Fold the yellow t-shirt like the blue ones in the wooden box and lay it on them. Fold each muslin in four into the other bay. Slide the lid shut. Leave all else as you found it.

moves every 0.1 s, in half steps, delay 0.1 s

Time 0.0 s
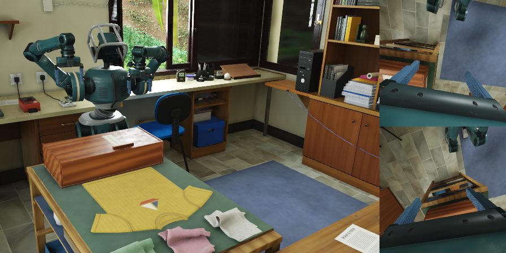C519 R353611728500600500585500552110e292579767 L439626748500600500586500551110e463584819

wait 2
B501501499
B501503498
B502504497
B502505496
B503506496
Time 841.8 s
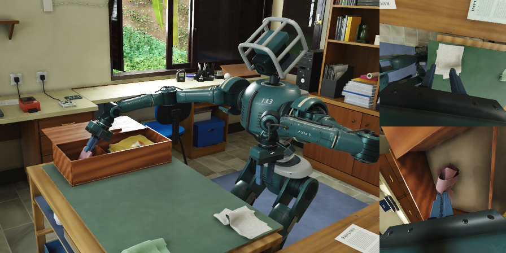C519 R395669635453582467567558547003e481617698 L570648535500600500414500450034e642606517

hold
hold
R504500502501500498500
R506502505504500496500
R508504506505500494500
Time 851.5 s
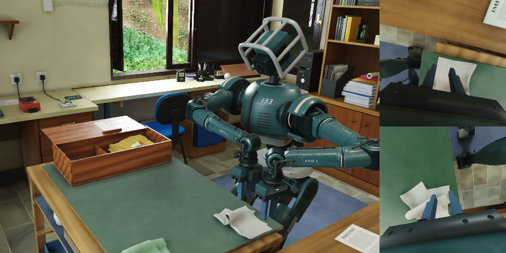C519 R561679563498600498582503557029e514613621 L576679531497600498418496443031e651613519

hold
hold
R499506502 L500504500
R499514502 L500512500
R502522501e504502497 L501520498
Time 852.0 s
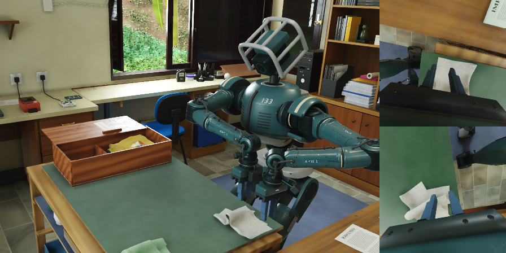C519 R561680564498600498582503557029e514613621 L576680531497600498418496443031e651613519

R502526501499498502500e506504496 L503526499e496500498
R504528502 L503528499
R503528504 L501526498
R501524503 L500522500
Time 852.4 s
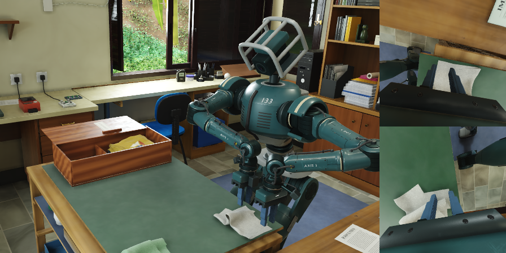C519 R561687564497600498581504558029e515615621 L576686531497600498418496443031e650614519

R502516501 L500516500
R502508501 L500508500
hold
hold
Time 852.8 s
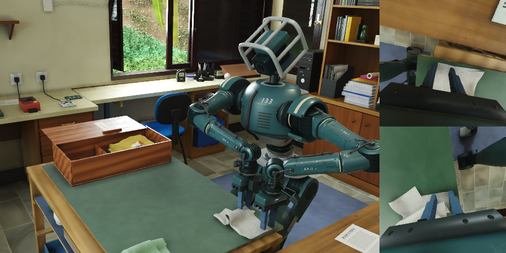C519 R561689564497600498581504558029e515617621 L576688531497600498418496443031e650614519

hold
R500502500 L501502498
L504504497
R501504498 L504506497
R501504498 L502504496500498500500
hold
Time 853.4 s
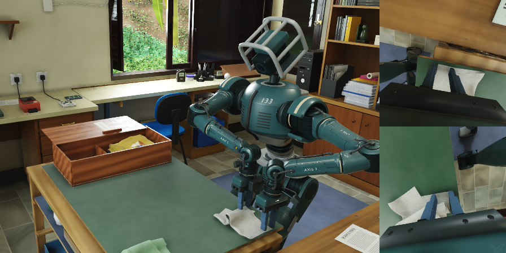C519 R561689564497600498581504558029e515617621 L577689530497600498418496442031e650614519

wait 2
R500502500 L500502500
R500504500 L500504500
R500504500 L500506500
R500506500 L500506500
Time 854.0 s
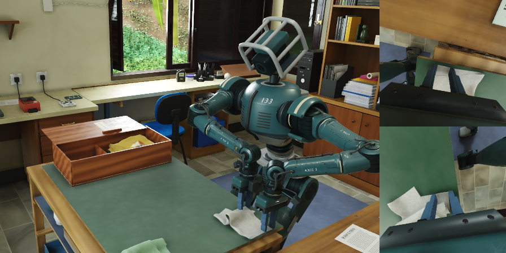C519 R561690564497600498582504558029e515617621 L577690530497600498419496442031e650614519

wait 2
R500504500500500500494 L500506500500500500495
R498504499
R498506499500500500490 L498506499500500500490
R495504497 L497506496
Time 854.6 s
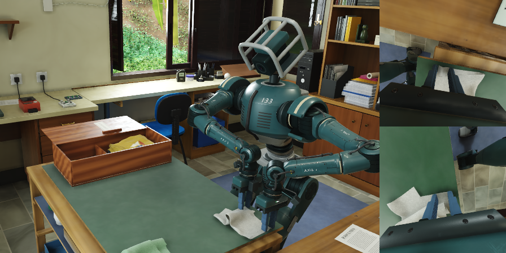C519 R562690564497600498581503558019e516617621 L577690530497600498419496442022e650614519

R495504497499500502494 L497504496499500502494
hold
R496504498498500504496 L500506500500500500495
R495504497 L500506500500500500500
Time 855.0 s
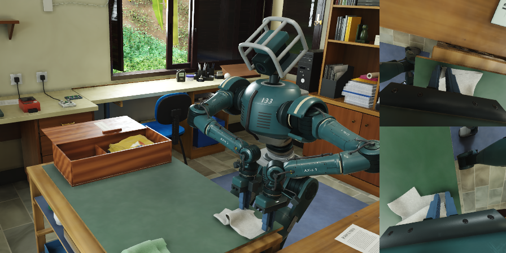C519 R561690564497600498581504558010e516617621 L576690529496600497419495442011e650614519

R495504497499500502497 L500506500500500500497
R495506497499502502500 L500506500499500502500
R495504497498502504495 L498506499
R495504497498500504500
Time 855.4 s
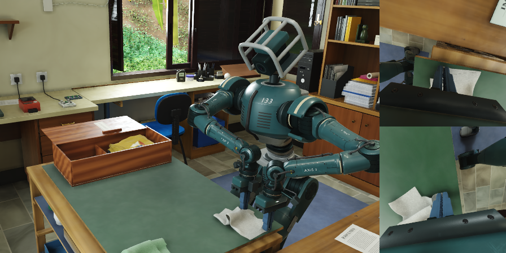C519 R561690564496600497582505557000e516617621 L576690529495600496419494442004e650614519

L499504497500500500500
R496506498
hold
L498506499
R496504498
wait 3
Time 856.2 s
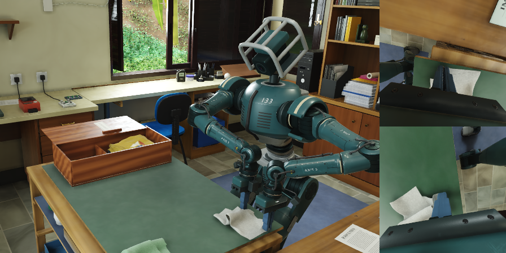C519 R561690564495600496581507558000e516617621 L576690529495600496419494442004e650614519

hold
R496502498
R496498498
R498494499501500498500
R500488500502500496510
R498488499504500497508
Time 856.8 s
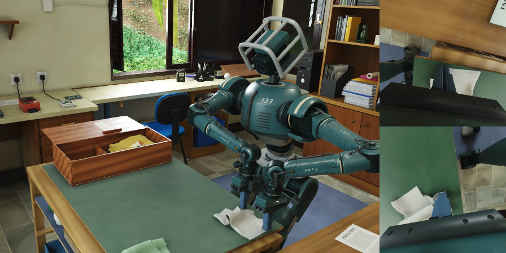C519 R560689564496600497582505558000e515617621 L576690529495600496419494442004e650614519

R497488496504500497522
R498490495503500495500
R494494495503500495527
R494496495
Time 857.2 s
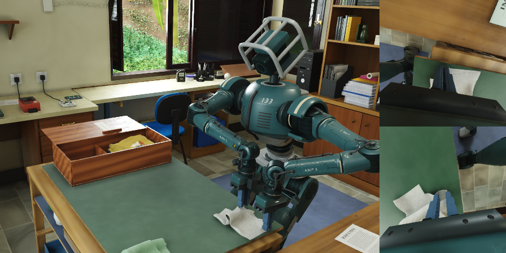C519 R560686563498600499582502558020e515616621 L576690529495600496419494442004e650614519

R496498494501500498500
R497498496501500498500
R498500499
hold
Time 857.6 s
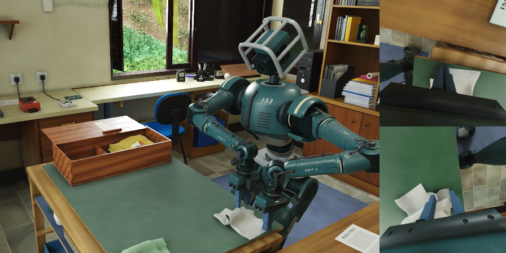C519 R559686562500600500582500558033e515616621 L576690529495600496419494442004e650614519

hold
R500506500
R502510501500500500497
R502512501
R502512501502500501496
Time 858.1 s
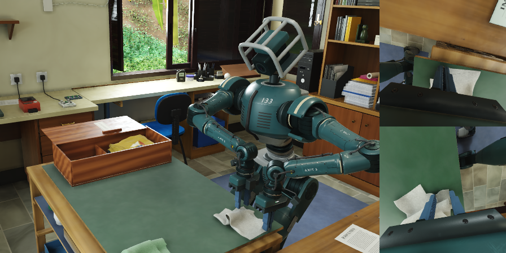C519 R559687562500600500582500558030e515617621 L576690529495600496419494442004e650614519

R500512500
R500510500
R500508500
R500504500
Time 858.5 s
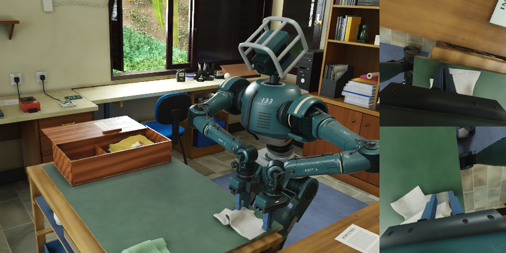C519 R559690563499600500582500558029e516618621 L576690529495600496419494442004e650614519

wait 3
R498502499
R498504499
R500506500
R500508500
hold
R500506500500500500493
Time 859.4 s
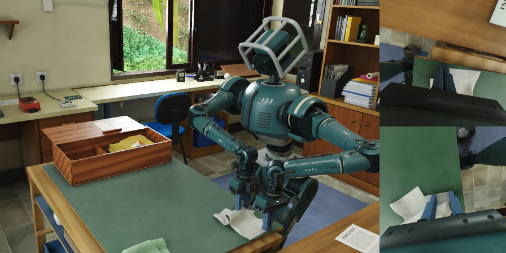C519 R559690563500600500582500558029e516619621 L576690529495600496419493442004e650614519

hold
R498506499
hold
R496504498500500500494
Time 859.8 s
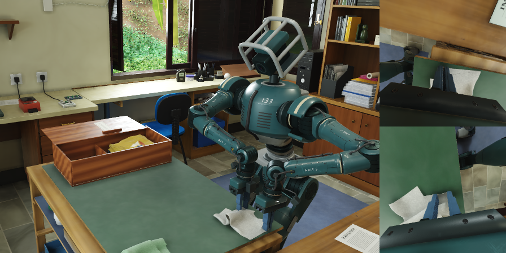C519 R560690563500600500582500558022e515619621 L576690529495600496419493442004e650614519

hold
R498506499
hold
R498506499500500500494
hold
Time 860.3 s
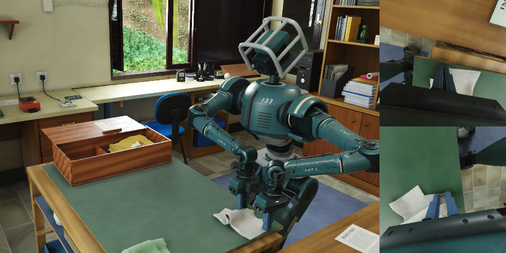C519 R559690563500600500582500558012e515619621 L576690529495600496419493442004e650614519

hold
hold
R498504499500502500497
R498506499500502500504
hold
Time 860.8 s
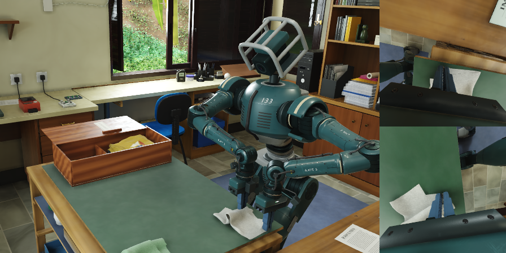C519 R559690562500600500582500557005e515619621 L576690529495600496419493442004e650614519

hold
R498504499500500500495
hold
R500506500
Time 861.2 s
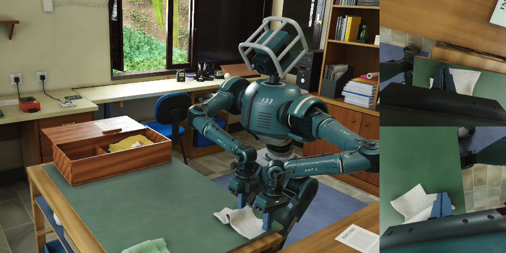C519 R559690562500600500582500557002e515619621 L576690529495600496419493442004e650614519

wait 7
R500502500 L498504499
R500498500 L498498499
R498494499502498501500 L498494499499502502500
R498488499 L500490500499502502495
